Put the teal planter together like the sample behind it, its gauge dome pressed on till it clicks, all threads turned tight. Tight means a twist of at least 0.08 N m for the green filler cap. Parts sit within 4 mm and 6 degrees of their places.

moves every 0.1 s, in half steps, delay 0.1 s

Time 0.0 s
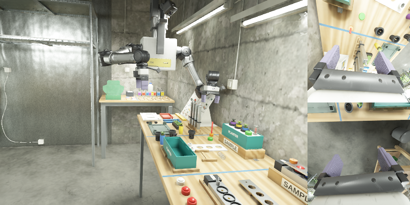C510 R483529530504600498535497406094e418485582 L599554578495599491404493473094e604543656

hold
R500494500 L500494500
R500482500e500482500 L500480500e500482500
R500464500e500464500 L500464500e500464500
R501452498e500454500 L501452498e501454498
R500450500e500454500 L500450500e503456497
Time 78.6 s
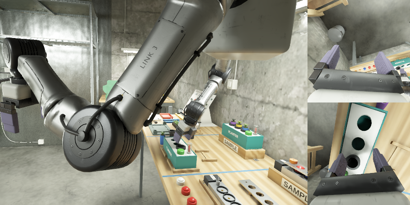C510 R540587488476592532581500559070e594502524 L419539374495599509531493595094e481528327

R542482613498520499500
R545486616498520499500
R545490616500520500500
R545492616501522498500
R544496614501522498500
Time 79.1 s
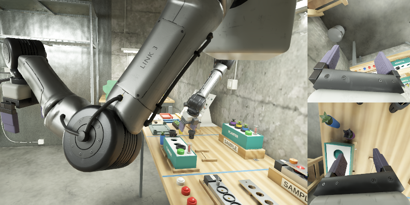C510 R551583518483592536590500544070e603481532 L419539374495599509531493595094e481528327

R544500614500520500500
R544504614502520501500
R544508614503520500500
R540516603503518500500
R537522592502516501500
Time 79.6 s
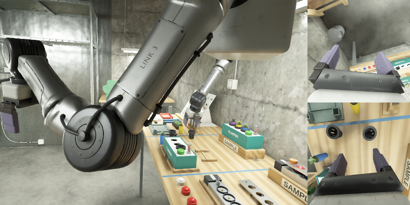C510 R563584549490591539597499526070e607471535 L419539374495599509531493595094e481528327

R528526569500512500500
R516526546500508500500
R509524523503504500500
R504520511
R502514504500502500500
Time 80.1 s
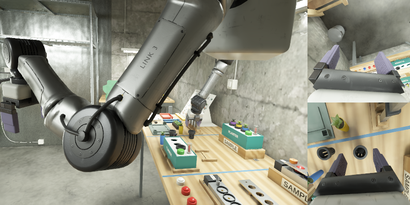C510 R568591563493591541598500518070e606474534 L419539374495599509531493595094e481528327

R499508502
R500504500
hold
hold
R502516501
R500532503e484526497
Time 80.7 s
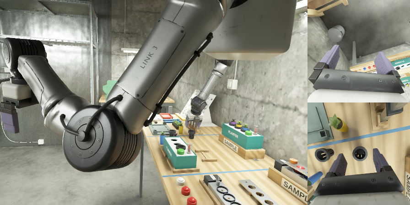C510 R568592563493591541599500517070e605476534 L419539374495599509531493595094e481528327

R499538504
R498534506500498500500
R499528504
R499520502500500500475
R499510502
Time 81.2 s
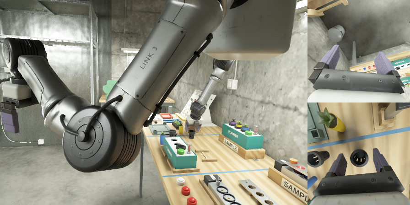C510 R568600564493591540598500518070e601484532 L419539374495599509531493595094e481528327

hold
R502500501
hold
hold
hold
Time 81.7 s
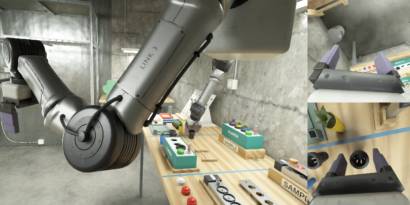C510 R568602565493591540598500517069e601485532 L419539374495599509531493595094e481528327

hold
hold
hold
hold
R498484499
R498464496
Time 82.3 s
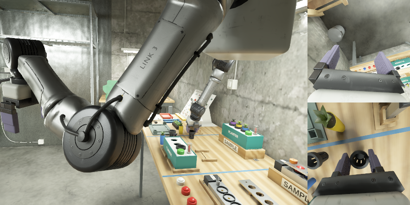C510 R568602564493591540598500517049e601485532 L419539374495599509531493595094e481528327

R492442482500496500500
R480428462500490500500
R464428432498486499500
R452436409498482499500
R447450393497478500500
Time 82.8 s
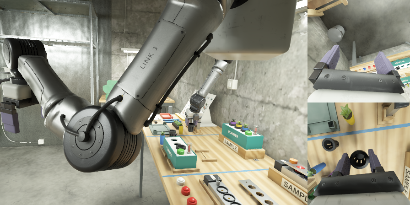C510 R562585554491591540597499525049e606472535 L419539374495599509531493595094e481528327

R446462388497476500500
R443472385500474500500
R440480382500474500500
R442486381500476500500
R443490382500476500500
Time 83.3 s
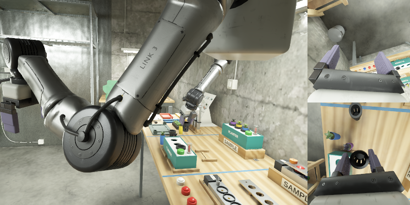C510 R548576523482592536589499546049e605473535 L419539374495599509531493595094e481528327

R444498388499476502500e462562489
R449504397500478503500
R459508419502482501500
R471512438500488500500
R482514463500492500500
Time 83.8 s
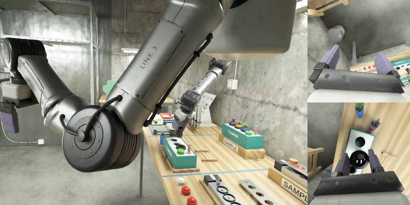C510 R535577497475591533578500562049e596489531 L419539374495599509531493595094e481528327

R489514480
R497512492500498500500
R498508496
hold
hold
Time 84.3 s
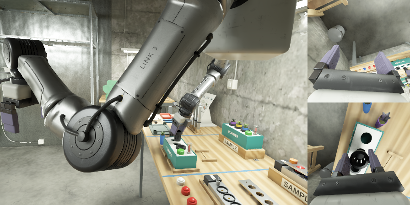C510 R533580493474591532577500564049e593495529 L419539374495599509531493595094e481528327

hold
R503512500
R503522500
R501530498
R498532499
R500536500
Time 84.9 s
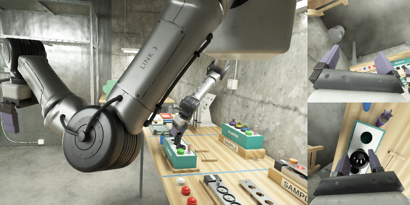C510 R533583493474591532577500564049e593497528 L419539374495599509531493595094e481528327

R500534500
R500532500
R500528500
R501522498
R501514498
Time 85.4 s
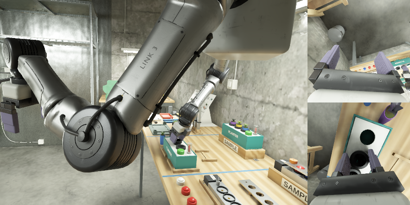C510 R533592493474591532577500564049e591502525 L419539374495599509531493595094e481528327

hold
hold
R500502500500500500511
hold
hold
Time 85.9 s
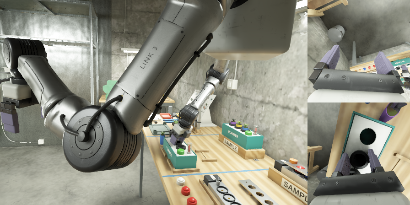C510 R533594493474591532577500564049e591503524 L419539374495599509531493595094e481528327

hold
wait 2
R499484504
R500468513500500500510
R500460543500504500500
R501462572500508500500
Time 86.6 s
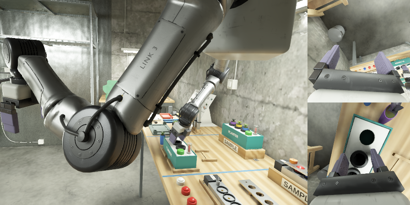C510 R533591494474591532577500564060e592500526 L419539374495599509531493595094e481528327

R502466602502512501500
R502474618500514500500
R504482627500514500500
R502486629502514501500
R504494627502514501500
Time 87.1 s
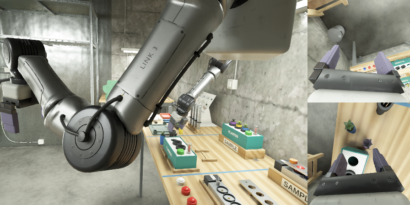C510 R533583520477591534583500556070e596485533 L419539374495599509531493595094e481528327

R502502626500514500500
R502512620500514500500
R502520610502512501500
R500528582502508501500
R501530554503506500500
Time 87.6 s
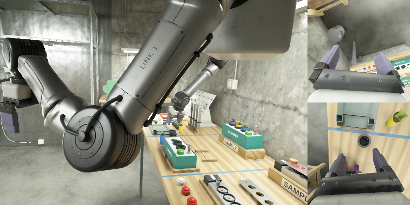C510 R534585553481591538589500545070e596481535 L419539374495599509531493595094e481528327

R501528527
R501524511500502500500
R500516503
R502510501
R500506500
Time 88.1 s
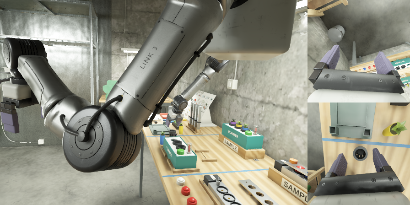C510 R534591561482590539591500542070e592485534 L419539374495599509531493595094e481528327

hold
hold
hold
R500514503
R500530503e481518494
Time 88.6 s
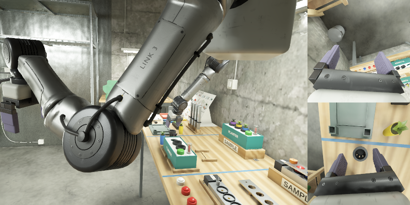C510 R534592561482590539591500542070e592486533 L419539374495599509531493595094e481528327

R499540502
R496536505
R498528506
R499518504500500500476
hold
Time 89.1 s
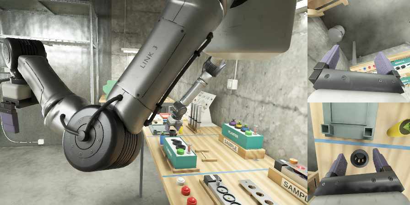C510 R534601562482590539591500542070e587492531 L419539374495599509531493595094e481528327

R500504500
hold
hold
hold
hold
